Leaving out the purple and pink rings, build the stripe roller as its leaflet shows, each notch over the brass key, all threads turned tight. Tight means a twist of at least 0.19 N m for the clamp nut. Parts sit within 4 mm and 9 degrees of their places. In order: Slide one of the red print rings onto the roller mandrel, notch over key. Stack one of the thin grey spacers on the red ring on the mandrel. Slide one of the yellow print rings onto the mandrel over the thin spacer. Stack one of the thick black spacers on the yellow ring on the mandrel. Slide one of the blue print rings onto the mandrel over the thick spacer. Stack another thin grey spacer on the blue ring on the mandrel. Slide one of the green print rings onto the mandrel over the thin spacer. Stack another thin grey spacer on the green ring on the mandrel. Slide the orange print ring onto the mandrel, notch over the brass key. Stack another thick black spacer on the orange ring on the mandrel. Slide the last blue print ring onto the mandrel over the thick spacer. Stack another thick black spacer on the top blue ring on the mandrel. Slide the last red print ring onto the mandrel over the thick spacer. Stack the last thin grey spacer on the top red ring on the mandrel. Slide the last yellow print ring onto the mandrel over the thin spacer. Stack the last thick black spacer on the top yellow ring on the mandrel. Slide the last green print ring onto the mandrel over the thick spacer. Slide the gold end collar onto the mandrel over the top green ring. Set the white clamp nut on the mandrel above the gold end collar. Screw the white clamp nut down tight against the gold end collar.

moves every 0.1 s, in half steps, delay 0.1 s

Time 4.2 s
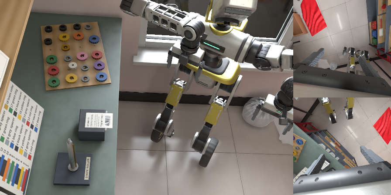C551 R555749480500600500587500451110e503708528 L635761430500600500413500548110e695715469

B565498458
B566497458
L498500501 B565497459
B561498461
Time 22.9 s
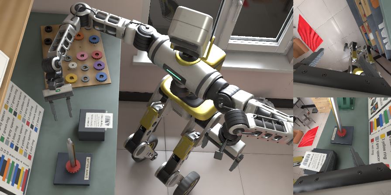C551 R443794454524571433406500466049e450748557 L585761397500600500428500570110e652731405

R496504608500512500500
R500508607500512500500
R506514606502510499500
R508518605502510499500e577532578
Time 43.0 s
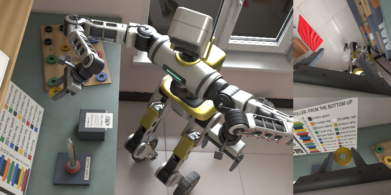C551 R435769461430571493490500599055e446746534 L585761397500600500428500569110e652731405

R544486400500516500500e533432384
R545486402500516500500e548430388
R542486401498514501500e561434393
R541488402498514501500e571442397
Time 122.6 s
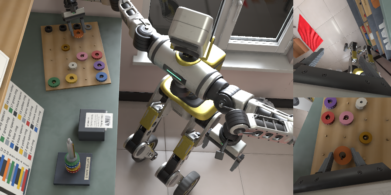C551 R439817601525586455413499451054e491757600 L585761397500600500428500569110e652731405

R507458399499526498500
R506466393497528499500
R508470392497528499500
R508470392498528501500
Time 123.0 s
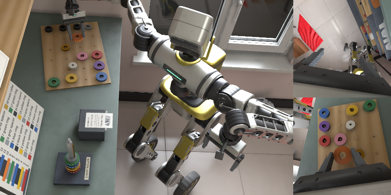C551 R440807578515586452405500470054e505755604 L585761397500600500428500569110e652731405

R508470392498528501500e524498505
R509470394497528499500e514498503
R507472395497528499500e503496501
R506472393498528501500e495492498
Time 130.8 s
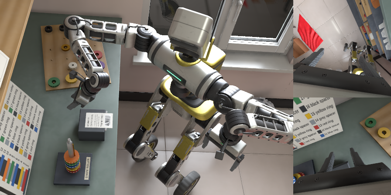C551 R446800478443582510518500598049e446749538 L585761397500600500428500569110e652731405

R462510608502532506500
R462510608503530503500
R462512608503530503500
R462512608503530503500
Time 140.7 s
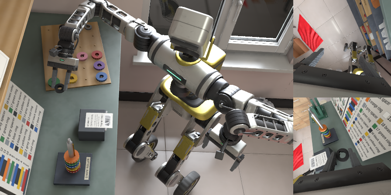C551 R438776472491571430401501513039e464752580 L585761397500600500428500569110e652731405

R523482436498462501500
R520484435500462500500e463490433
R520484435500460500500
R521482437498460501500
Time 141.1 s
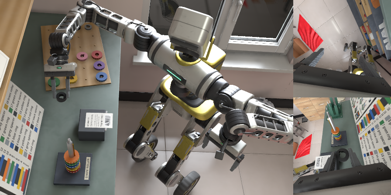C551 R442772458511571430401500485039e455750567 L585761397500600500428500569110e652731405

R521482437500462500500
R521484437500462500500
R523484436500462500500
R523484436498462501500
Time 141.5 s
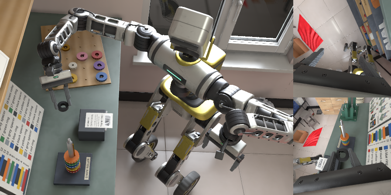C551 R447769445531571436410500457039e448749550 L585761397500600500428500569110e652731405

R522484434500462500500
R521486432500462500500
R520486430500462500500
R522490430498464501500
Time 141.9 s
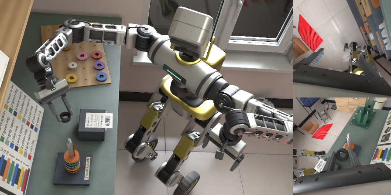C551 R452765429550571450428501430039e447747522 L585761397500600500428500569110e652731405

R522496430499466503500
R519500437501474502500
R515504450500482500500
R511506465500490500500
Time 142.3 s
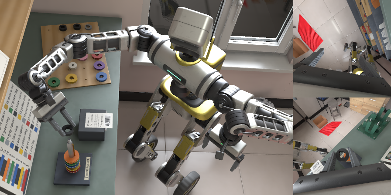C551 R456764417558571460443500418039e451745505 L585761397500600500428500569110e652731405

R507506475500494500500
R504504485
R501502493500498500500
R498502496
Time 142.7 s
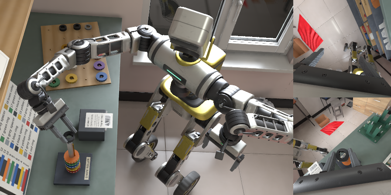C551 R458766412560571463447500415039e456744496 L585761397500600500428500569110e652731405

R499500498
hold
hold
R498516501
R498532501
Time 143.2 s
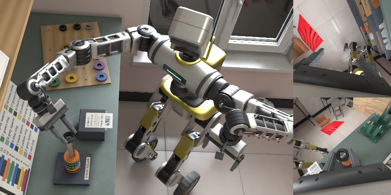C551 R457766412560571463447500415039e456745495 L585761397500600500428500569110e652731405

R498538501
R500532500
R500528500
R500524500
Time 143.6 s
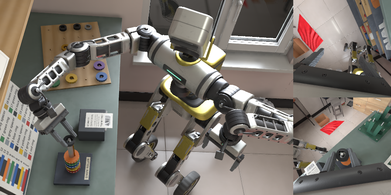C551 R457773412560571463447500415039e455749496 L585761397500600500428500569110e652731405

R500520500
R500516500
R500508500
hold
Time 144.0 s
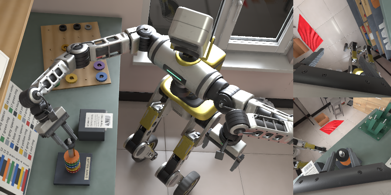C551 R457777412560571463447500415039e455750497 L585761397500600500428500569110e652731405

hold
R500520500
R500540500
R500560500
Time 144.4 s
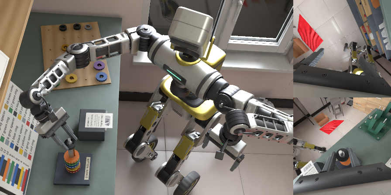C551 R457779412560571463447500415039e454751497 L585761397500600500428500569110e652731405

R498566501
R500564500e499526503
R500552500e500516504
R500534500e500512500
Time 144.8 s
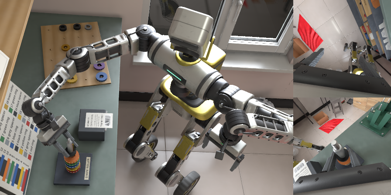C551 R457793412560571463447500415039e454758498 L585761397500600500428500569110e652731405

R500520500500500500510
R500510500
hold
R500500500
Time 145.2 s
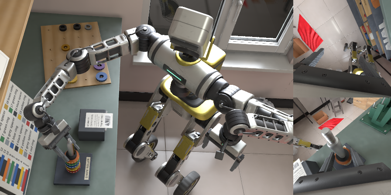C551 R457797412560571463447500415049e454759498 L585761397500600500428500569110e652731405

hold
hold
R481490512
R459478526500498500517
R444468542
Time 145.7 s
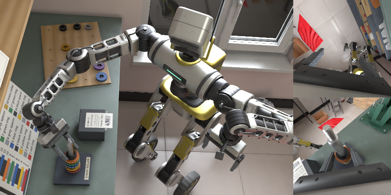C551 R455796413560571463447500415049e454759498 L585761397500600500428500569110e652731405

R446464556501494502500
R465464580502486504500
R490464598502476504500
R514468607502470506500
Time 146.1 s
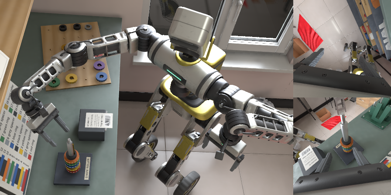C551 R446788427562572468454500411066e451755504 L585761397500600500428500569110e652731405

R527470608502468506500
R532476610502468506500
R533484612502466506500
R533496612502466506500e494492581
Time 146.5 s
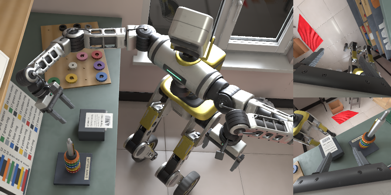C551 R451783451564575483475499403066e446754522 L585761397500600500428500569110e652731405

R533508612502466506500
R532518610502466506500
R531528608502466506500
R531534607501466506500
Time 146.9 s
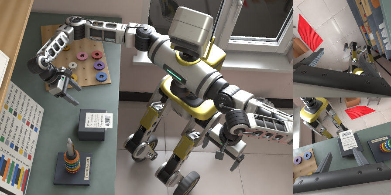C551 R457785474562578499499499400066e446753540 L585761397500600500428500569110e652731405

R531540607501468506500
R529544603501468506500
R528548601500470504500
R527550599500470504500
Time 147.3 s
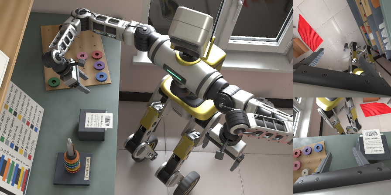C551 R463793496557581513522500403066e450755557 L585761397500600500428500569110e652731405

R527552597500470504500
R528552595500470504500
R526552596498472505500
R523548590498474505500
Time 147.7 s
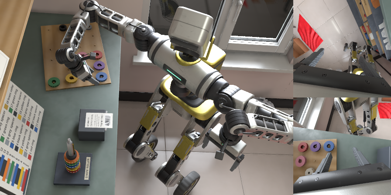C551 R469804517550583523543500410066e458755572 L585761397500600500428500569110e652731405

R522544582498476505500
R517536565499480503500
R512526549499484503500
R508518534499490503500
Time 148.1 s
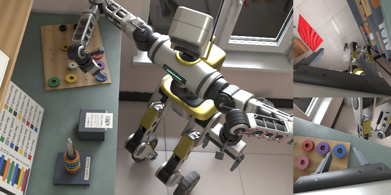C551 R473813533543585530557500418066e468751584 L585761397500600500428500569110e652731405

R507512521500494500500
R503506512500496500500
R501504506
R502502504
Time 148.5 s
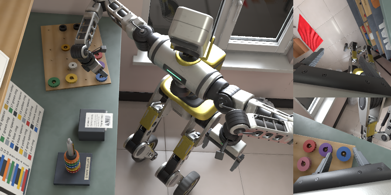C551 R474815537541586531561500420066e471749587 L585761397500600500428500569110e652731405

hold
hold
hold
R502514499
R506530498
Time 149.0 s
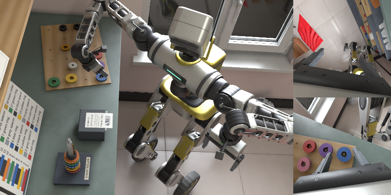C551 R475816538541586531561500420066e471749588 L585761397500600500428500569110e652731405

R506540498
R502538499
R500528500
R500516500
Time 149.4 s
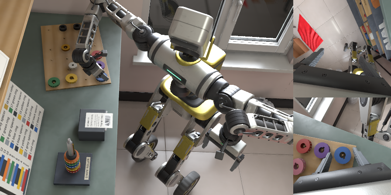C551 R476823537541586531561500420066e469750586 L585761397500600500428500569110e652731405

R500508500
hold
hold
R500500500500500500460
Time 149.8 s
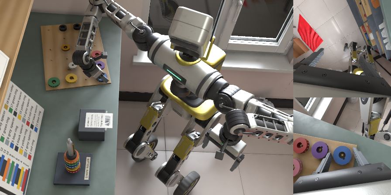C551 R475825537541586531561500420066e469751585 L585761397500600500428500569110e652731405

R500500500500500500460
R500500500500500500490
R500500500500500500490
R500500500500500500490
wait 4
R499476498500502500500
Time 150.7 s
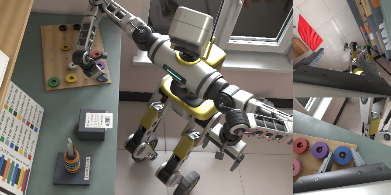C551 R475825537541586531561500420054e469751585 L585761397500600500428500569110e652731405

R501456497500504500500e512498512
R501464497e509502511
hold
hold
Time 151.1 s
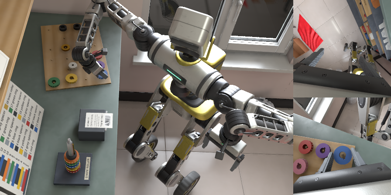C551 R476819537541586530559500419054e471751587 L585761397500600500428500569110e652731405

hold
R498480486500514500500
R496462471500528500500
R494460461500536500500
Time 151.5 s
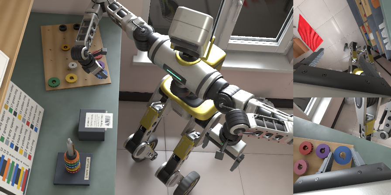C551 R475816535543586528554500416054e470751587 L585761397500600500428500569110e652731405

R495466459500538500500
R495472459500540500500
R495476459500540500500
R494478457500540500500
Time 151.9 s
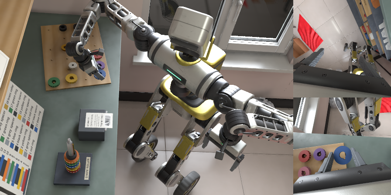C551 R474809526549586515528501404054e470751586 L585761397500600500428500569110e652731405

R494480457500538500500
R494482457498538501500
R494482457498540501500
R494482457499540498500
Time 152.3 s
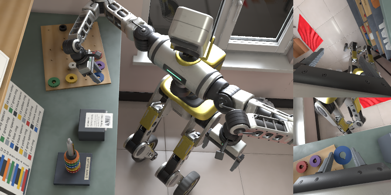C551 R473805516551586498495500400054e469751585 L585761397500600500428500569110e652731405

R495482459499540498500
R493482459500540500500
R493482457500540500500
R494482457500538500500
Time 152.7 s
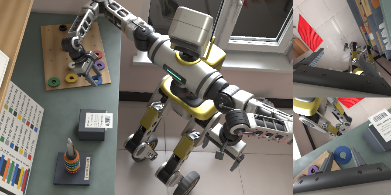C551 R472801508549586485470501405054e468751585 L585761397500600500428500569110e652731405

R493482457498538501500
R493482459498540501500
R493482459500540500500
R493482457500540500500
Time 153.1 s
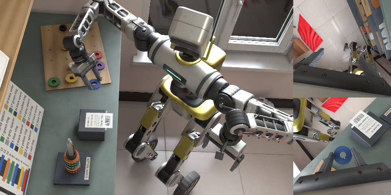C551 R470797498541586470441500419054e468751584 L585761397500600500428500569110e652731405

R493482457500538500500
R492482460500538500500
R492482460500540500500
R491482458500540500500
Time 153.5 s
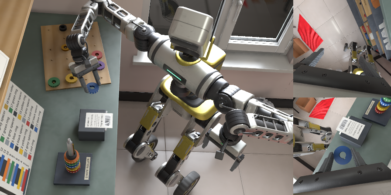C551 R469794490533586460423500437054e466751583 L585761397500600500428500569110e652731405

R491480458500540500500
R492482460500540500500
R492482460498540501500
R492482460498540501500
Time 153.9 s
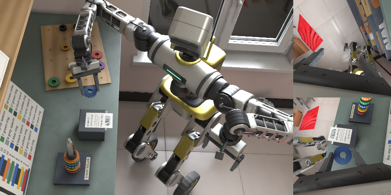C551 R467790482520586453408500462054e463752579 L585761397500600500428500569110e652731405

R492482460500540500500
R492482460500540500500
R492482460500540500500
R492482460500540500500e471494454 Le500500500
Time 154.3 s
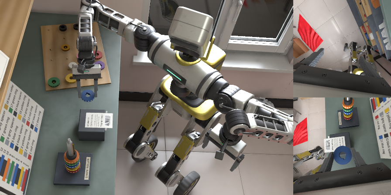C551 R465786473505586449400500490054e458753573 L585761397500600500428500569110e652731405

R492482460500540500500
R492480460500540500500
R492482460499540498500
R490482463499540498500
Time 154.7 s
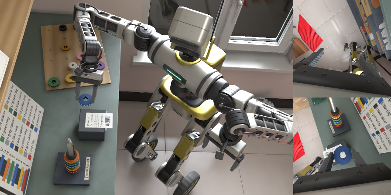C551 R463782464490586450402500519054e452751562 L585761397500600500428500569110e652731405

R490482463498540501500
R492482462500540500500
R492482462500540500500
R492482462500540500500e490478426
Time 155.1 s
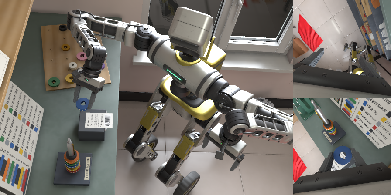C551 R461778456476586455412500547054e448750547 L585761397500600500428500569110e652731405

R492482462500540500500e494476426
R492482462500538500500e499478426
R492482462500538500500
R490482463500540500500
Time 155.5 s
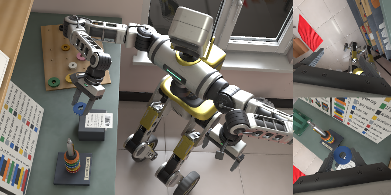C551 R460774448464586464429500570054e446745532 L585761397500600500428500569110e652731405

R493482464500540500500
R493482464498538501500e515472435
R492482462498538501500e520456441
R492482462500540500500e527444442
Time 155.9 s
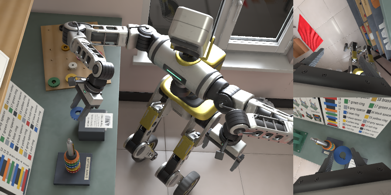C551 R458770440455586475452500588054e448741517 L585761397500600500428500569110e652731405

R494482461500540500500e533442445
R494484461500538500500e537444445
R493484459500538500500e542450445
R493486457500538500500e544462440
